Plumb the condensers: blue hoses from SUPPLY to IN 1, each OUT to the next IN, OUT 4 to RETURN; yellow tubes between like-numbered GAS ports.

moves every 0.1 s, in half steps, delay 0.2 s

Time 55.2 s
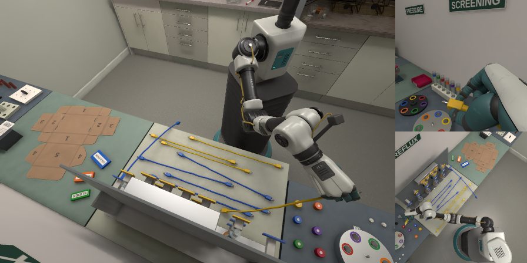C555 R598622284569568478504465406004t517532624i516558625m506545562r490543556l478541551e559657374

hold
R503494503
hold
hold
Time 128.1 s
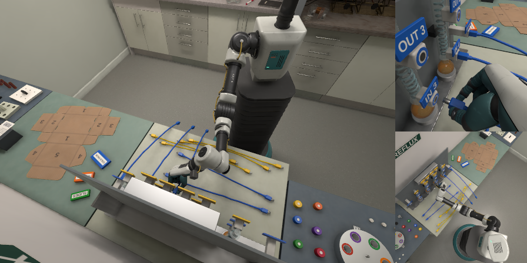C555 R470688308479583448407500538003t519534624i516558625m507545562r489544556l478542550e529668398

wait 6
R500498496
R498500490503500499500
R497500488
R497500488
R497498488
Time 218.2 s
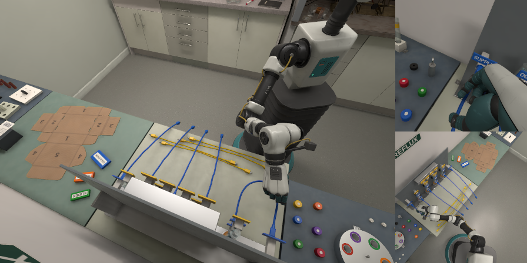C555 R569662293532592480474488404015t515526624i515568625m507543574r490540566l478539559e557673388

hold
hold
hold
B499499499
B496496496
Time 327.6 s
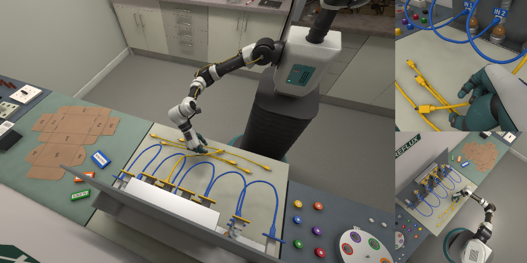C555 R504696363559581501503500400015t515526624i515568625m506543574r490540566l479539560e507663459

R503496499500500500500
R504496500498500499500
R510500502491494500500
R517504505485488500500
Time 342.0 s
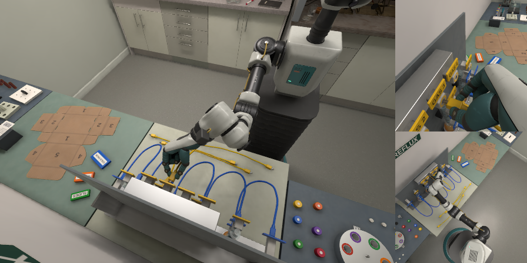C555 R477627302481578441405501531002t518534624i516559625m507545562r490542556l478542551e545643371

R502502486
R504504482
R503504479
R504502480
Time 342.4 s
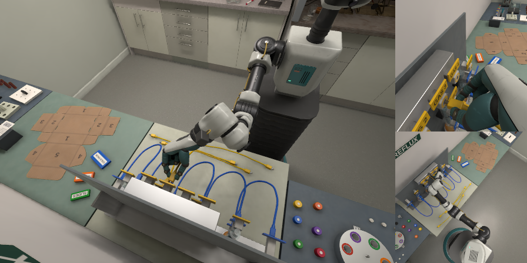C555 R477627301481578441405500531002t516534624i516559625m507545562r490542556l478542551e545642371

hold
hold
hold
hold
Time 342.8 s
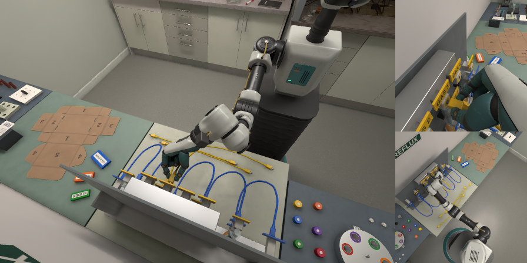C555 R477627300480578441405500532002t516535624i516559625m507545562r490542556l478542551e546641371

R504502491t505530486i506468484r500501500
R503498497t504524490i505474489
R503498499t501508497i502491497
R504498502t499499500i500501500r500499500
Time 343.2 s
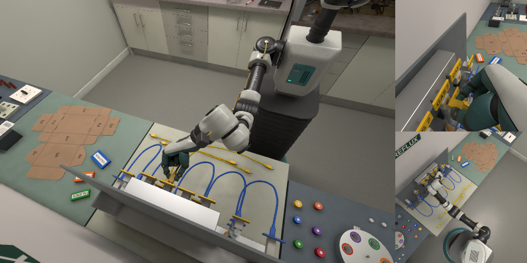C555 R477627300481578441405500532002t516535624i516559625m507545562r490542556l478542551e546641371

R505500509497492501500t499497500i500503500
R510502517495486502500t499495500i499504500
R510502526492484503500t499495500i500504499m500499505r500500503l500498504
R510500526492484503500t499503501i501495500m499499512r500498510l501497509
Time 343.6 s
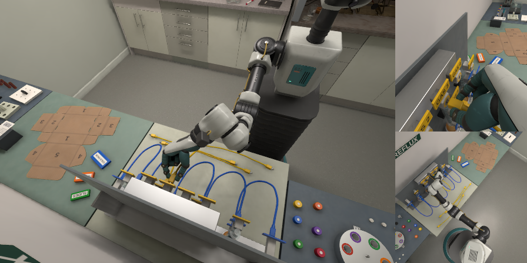C555 R477627300482578440404500529006t516533624i515562626m507545562r490542556l478542551e545643371

R509500519495488502500i500495500
R507498510i500495500m500500506
R505498502500498500500t500502499
Rt501514495i502486495m500500499r500501499l500500499
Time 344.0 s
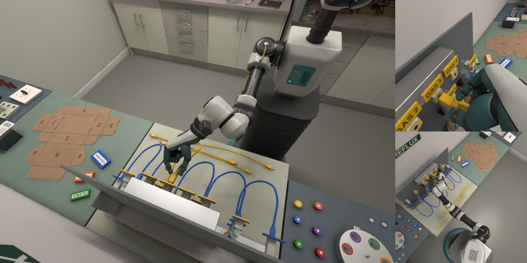C555 R478628305487574434402500519005t515532625i516561626m506543573r490540564l479539559e544651375

R504496502t500503500i501497500m500500501r500501500l500500499
Rt501511497i502490497m500500499r500500499
R503494497t503523490i504478489m500500497r500500497l500500498
R502494490t504530485i506471484l501500497
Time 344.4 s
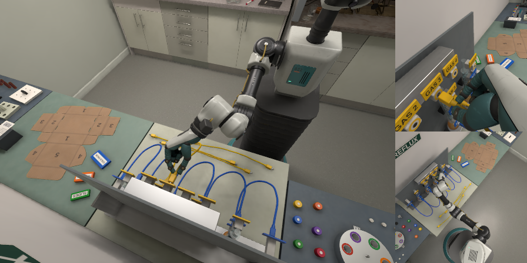C555 R479628305488575434402500518000t515537624i516556625m506543574r490541565l479539559e544652376

R502494486t503526489i504475488m500500497r500500497
R503498479t503523490i504477489m500500497r500500497l501501498
R503500473t503522491i504478490m500500497l501501498
R503502469t503519493i504480492m500500497r500500497l500500498
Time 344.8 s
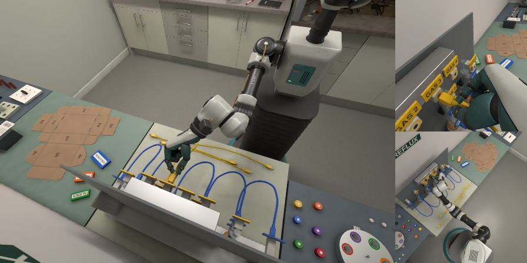C555 R478628305487575435402500519000t515539623i516556625m506544571r490540562l479539556e544650375

R503502464t502517494i503483493m500500497l500500498
R501504463t502515495i503484494m500500497r499501497l500500498
Rt502513495i503486495m500500497l500501498
Rt502511496i502488496m500500497
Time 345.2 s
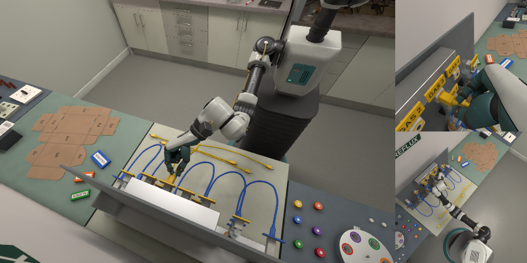C555 R478628303487575435402500520000t515539624i516556625m506544567r491540559l479540554e545649374

Rt502510497i502489497m500501498r500501499l500501499
Rl500501499
R503506469i502490497
R504502482498496499500t501505498i501495498m500500502r500500501l500500501
R504498495500498500500t501495500i500505500m500499507r500499504l501498505
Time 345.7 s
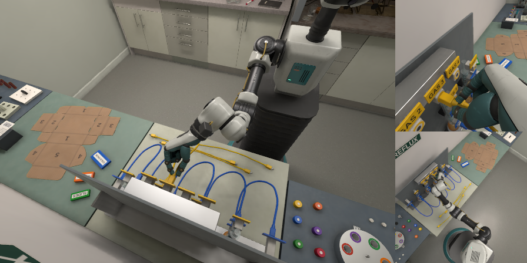C555 R478628303486575436402499520000t515538624i516555625m507545563r490542557l478541551e545648374

R507496505500500500500t500489500i499511500m500499506r500499508
R509492510499500502500t500487500i499512500m500499508r500499507l501499506
R509472519t500492500i499510500
R505454528500498500500r500500502l500500502
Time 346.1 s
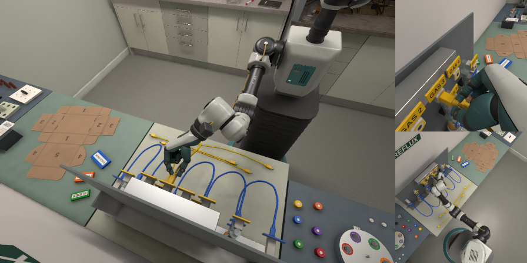C555 R479628303487576436402500520003t515534624i516560625m507544569r490541561l479540555e545649374

R485468548500490500500i500501500r500500501l500500501
R464504567504482502500i500499500
R451538581504478506500i500498500
R453558586505478509500
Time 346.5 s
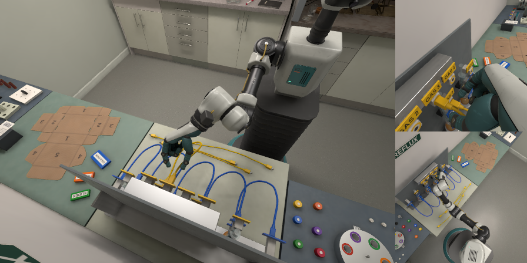C555 R478622309488576436402499517016t515526624i515570625m507543574r490540565l479539559e542648375

R465572589504480511500
R478576589503482512500
R493584584505482513500
R509590578504484511500
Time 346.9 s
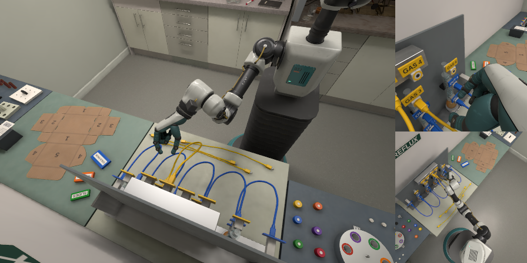C555 R468634327494577437400493502015t515526624i515568625m507543574r490540566l479539559e527664395

R527592567504482506500
R539588555503482503500
R543574541503484499500
R538554528503488497500
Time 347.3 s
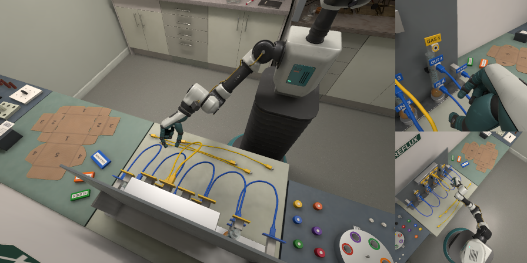C555 R469654344495579438402485489015t515526624i515568625m507543574r490540566l479539559e518677430

R528534517503492497500
R517520510501494498500
hold
hold
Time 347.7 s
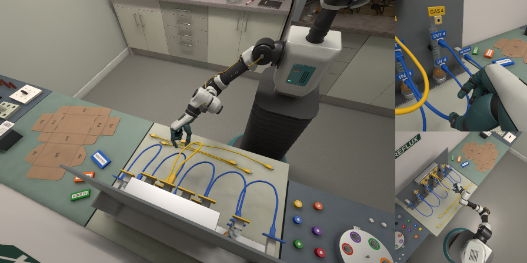C555 R477667351501580440403486480015t515526624i515568625m507543574r490540566l479539559e517677451

hold
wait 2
R501496498
hold
hold
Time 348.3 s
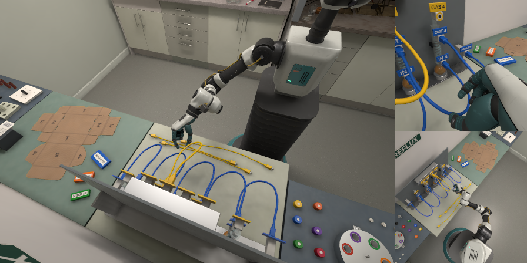C555 R478668351503580440403487478015t515526624i515568625m507543574r490540566l479539559e516675454

R503498499
hold
hold
B496505503
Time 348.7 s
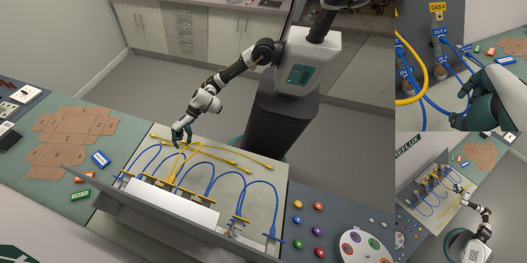C555 R477668351503580440403487478015t515526624i515568625m507543574r490540566l479539559e516676453

B490514508
B482524514
B475532519
B470538523
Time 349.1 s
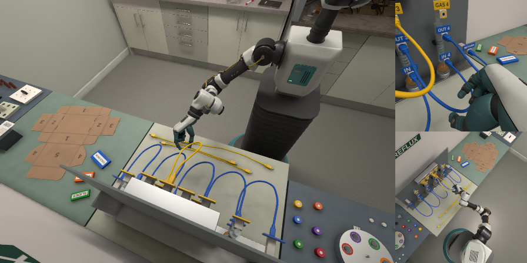C555 R482669350504580440404487477015t515526624i515568625m507543574r490540566l479539559e519676453

B467542526
B466543527
B467542526
B470539524
